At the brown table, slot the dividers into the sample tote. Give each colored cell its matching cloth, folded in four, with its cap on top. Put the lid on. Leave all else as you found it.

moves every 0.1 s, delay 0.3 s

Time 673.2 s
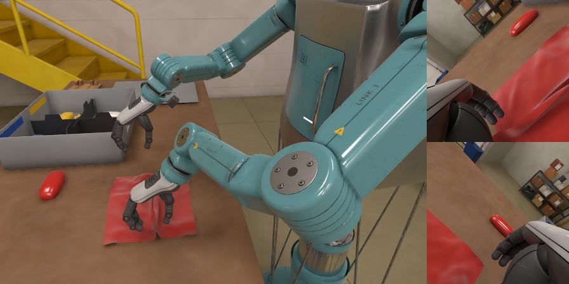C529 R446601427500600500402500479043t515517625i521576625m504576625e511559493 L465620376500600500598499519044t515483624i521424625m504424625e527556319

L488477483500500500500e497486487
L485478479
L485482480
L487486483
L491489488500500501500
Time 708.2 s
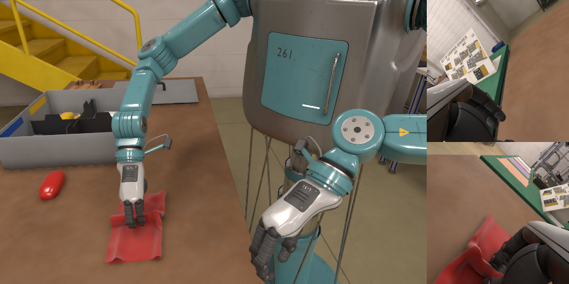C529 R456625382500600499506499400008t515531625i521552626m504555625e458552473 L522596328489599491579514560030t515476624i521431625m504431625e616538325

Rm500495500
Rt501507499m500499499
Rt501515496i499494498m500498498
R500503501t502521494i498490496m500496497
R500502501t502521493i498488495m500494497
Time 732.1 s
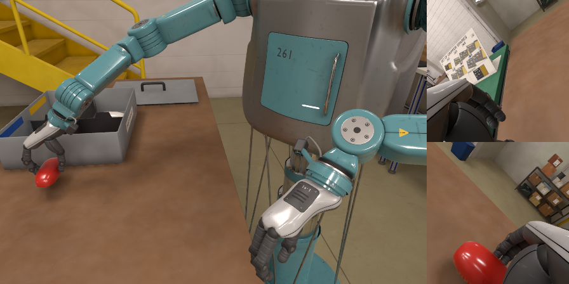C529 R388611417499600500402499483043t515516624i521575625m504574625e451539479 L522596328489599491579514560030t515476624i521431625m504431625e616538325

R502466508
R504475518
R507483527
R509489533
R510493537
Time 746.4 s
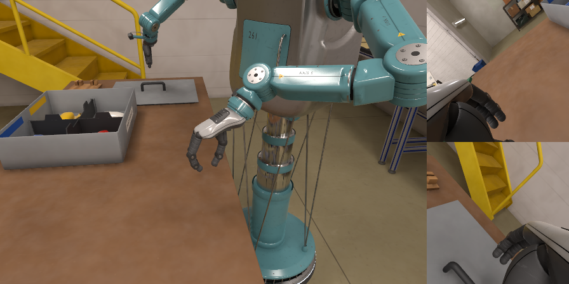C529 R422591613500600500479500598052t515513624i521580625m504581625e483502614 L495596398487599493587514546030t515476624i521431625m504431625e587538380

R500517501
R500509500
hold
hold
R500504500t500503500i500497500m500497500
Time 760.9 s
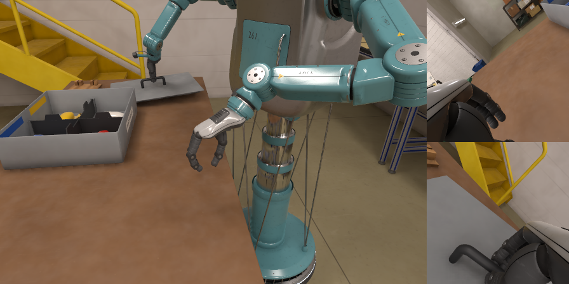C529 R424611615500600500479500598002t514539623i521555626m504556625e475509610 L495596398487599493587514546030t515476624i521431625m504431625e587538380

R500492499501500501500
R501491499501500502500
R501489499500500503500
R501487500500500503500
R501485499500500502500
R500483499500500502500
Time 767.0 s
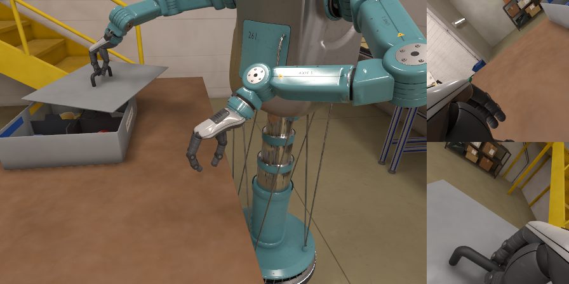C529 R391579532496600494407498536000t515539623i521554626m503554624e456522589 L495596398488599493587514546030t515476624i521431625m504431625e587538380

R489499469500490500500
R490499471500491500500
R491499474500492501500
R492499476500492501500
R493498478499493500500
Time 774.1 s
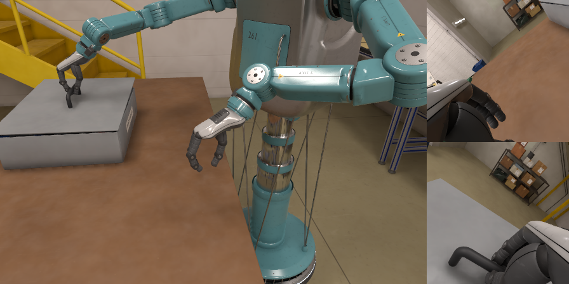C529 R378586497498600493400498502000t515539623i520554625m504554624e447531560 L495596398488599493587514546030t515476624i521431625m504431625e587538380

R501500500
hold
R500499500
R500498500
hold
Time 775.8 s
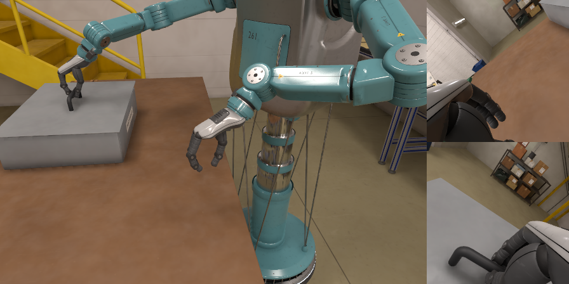C529 R378589497498600492400498501000t515539623i520554625m504554624e447532560 L495596398488599493587514546030t515476624i521431625m504431625e587538380

R500501501499500500500
R501501501499500500500
R501501501498500500500
R500500500
R500501500498500500500
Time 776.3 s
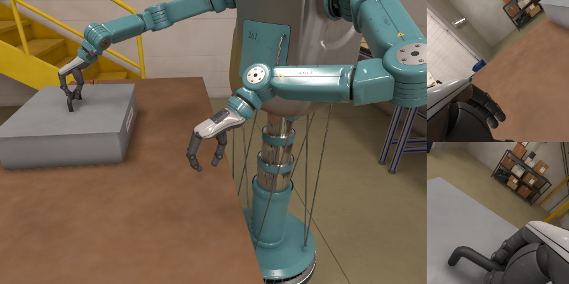C529 R378590497499599489400499501000t515539623i522553625m504554624e447533561 L495596398488599493587514546030t515476624i521431625m504431625e587538380

R500501501
hold
R500499501499500500500
hold
R501499500
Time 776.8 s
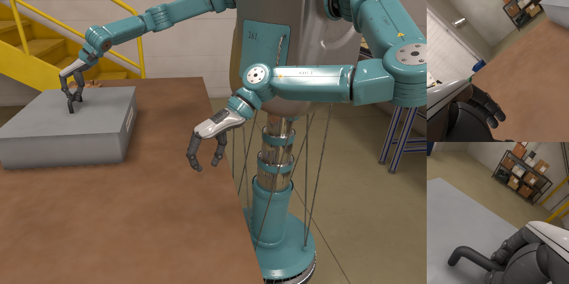C529 R378592497499599486400499501000t516539623i522553625m504553624e448534561 L495596398488599493587514546030t515476624i521431625m504431625e587538380

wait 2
R500502500501499500500t503515494i498486494m500497499
R500503500502497500500t500499500i500499500m500499500
R500505500504496500500i500501500m500501500
R500505499505495499500t500498500i501502500m500503500
R500505499504496499500t500498500i500503500m500504500
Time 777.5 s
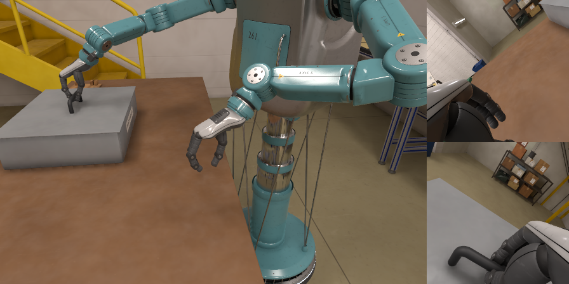C529 R378592497499599486400499501000t516539623i521553625m504553624e448534562 L495596398487599493587514546030t515476624i521431625m504431625e587538380

R500503499503497500500t500494501i500508500m500507501
Rt500488501i500513500m500512501
Rt500486501i500514500m500514501
hold
hold
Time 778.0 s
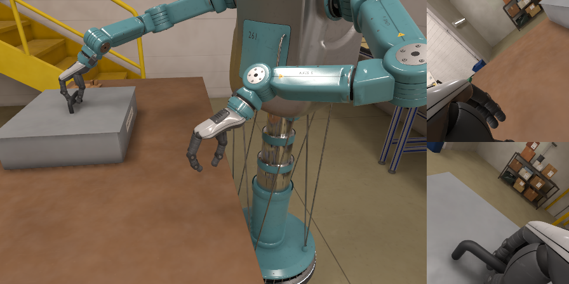C529 R378594497500600492400500494006t516536623i521557625m504557624e448534559 L495596398487599493587514546030t515476624i521431625m504431625e587538380

hold
Rm500501500
R500501500
R500502500501499500500
R500503500502499500500
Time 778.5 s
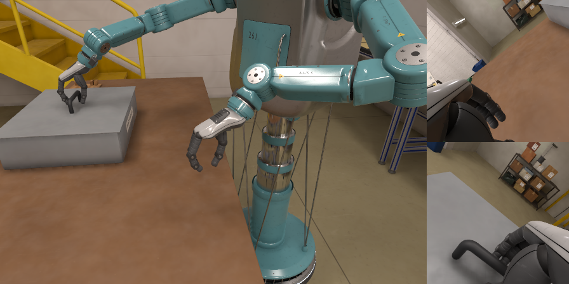C529 R378594497500600493400500493033t515523624i522571625m504571625e447534559 L495596398487599493587514546030t515476624i521431625m504431625e587538380

R500504500502499500500
R500505500502499500500
R500505499502498500500
R500505499502498500500
R500505500502499500500
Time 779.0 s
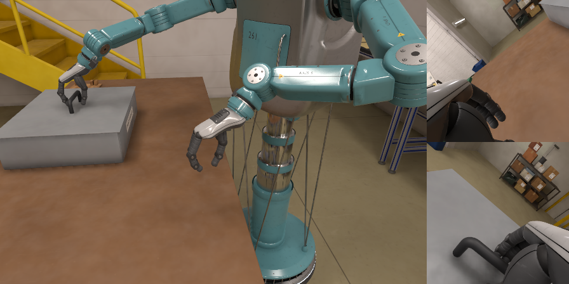C529 R378596497500600495400500492034t515522624i522571625m504571625e447534558 L495596398487599493587514546030t515476624i521431625m504431625e587538380

R500506500502499500500
R500507500502499500500
R500508501502499500500
R501508501t499500500
Ri499501500
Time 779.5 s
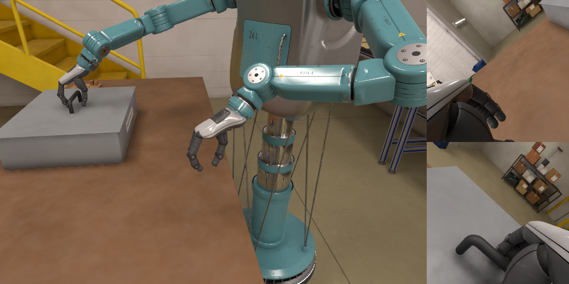C529 R378597497500600499401500489034t515522624i521571625m504571625e447535557 L495596398487599493587515546030t515476624i521431625m504431625e587538380

hold
Ri500501501
hold
R500507502t500497501i500505501m500504501
R500503502t500490500i500513500m500509500
R501497502t500482500i500521499m500514500
R500487501t500475499i500527498m500517500e498491504
R500477500i500520499m500517500e497487505
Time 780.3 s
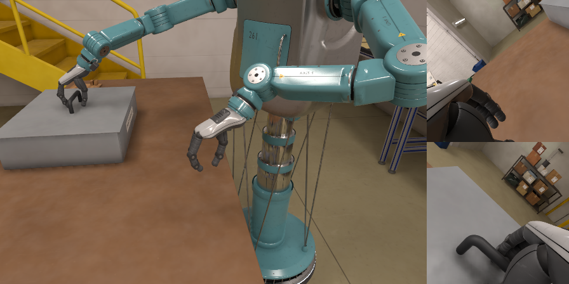C529 R378597497500600499401500489035t515522624i521571625m504572625e447535556 L495596398487599493587515546030t515476624i521431625m504431625e587538380

R501469501t500492500i500507500m500511500e496485506
R502465501i500498501m500505500
R506466503501499500500
R511471506501498500500t500501500i500497500
R519477511500497500500
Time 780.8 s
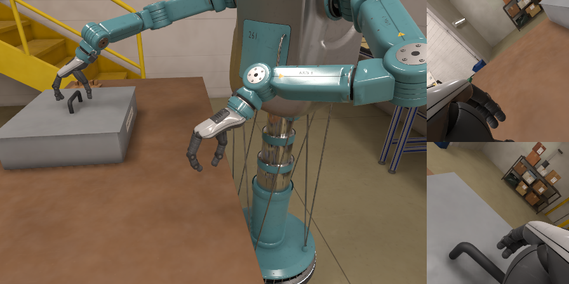C529 R378589497500600500401500489086t515496624i521601624m504595625e446531559 L495596398487599493587514546030t515476624i521431625m504431625e587538380

R526482515500497499500
R530485517500496499500
R531486517500495499500
R532488518500495500500
R532489519500496500500
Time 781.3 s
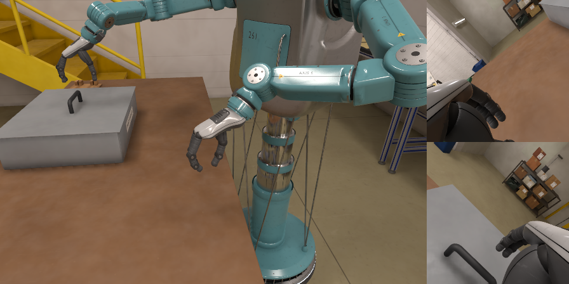C529 R386574501500600500401500485083t515498624i521596625m504596625e447525569 L495596398487599493587514546030t515476624i521431625m504431625e587538380

R531492521500496500500
R530496522500495500500
R531499523500495501500
R531500523499495501500
R531500524499495501500
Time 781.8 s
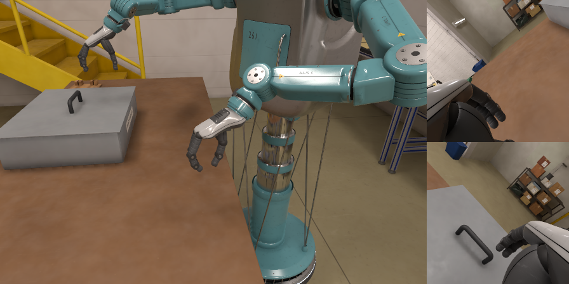C529 R402568511498600500403499477083t515498624i521596625m504596625e453521585 L495596398487599493587514546030t515476624i521431625m504431625e587538380

R530500524499495502500
R530500524499495502500
R530500524500495501500
R527500521500496501500
R522500517499497501500
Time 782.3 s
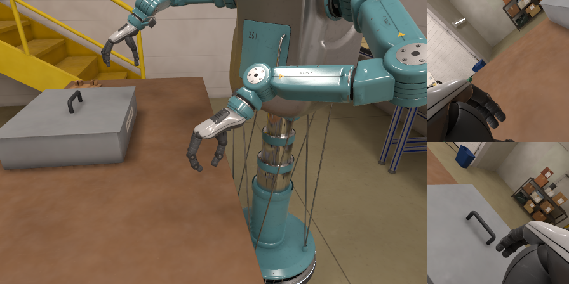C529 R418568523495600499405495468083t515498624i521596625m504596625e465513602 L495596398487599493587514546030t515476624i521431625m504431625e587538380

R516500512499498501500e519489513
R511500509500498500500e514494509
R506500505
R502501502
hold
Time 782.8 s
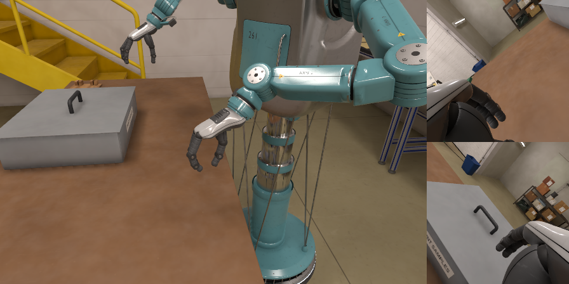C529 R431567533492600497408491462083t515498624i521596625m504596625e479504612 L495596398487599493587514546030t515476624i521431625m504431625e587538380

hold
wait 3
R499500501
hold
hold
hold
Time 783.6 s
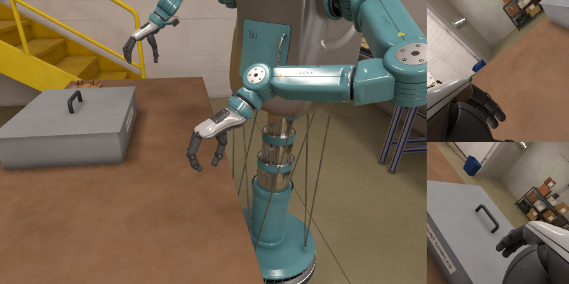C529 R433568534492600497408492461083t515498624i521596625m504596625e480503613 L495596398487599493587514546030t515476624i521431625m504431625e587538380

hold
hold
hold
hold
hold
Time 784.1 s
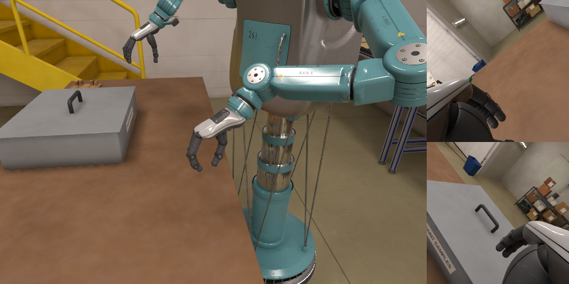C529 R432568534492600497408492461083t515498624i521596625m504596625e481503613 L495596398487599493587514546030t515476624i521431625m504431625e587538380

hold
hold
hold
hold
hold
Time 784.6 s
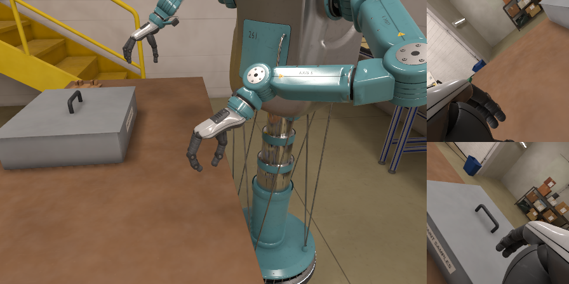C529 R432568534492600497408492461083t515498624i521596625m504596625e481503613 L495596398487599493587514546030t515476624i521431625m504431625e587538380

done
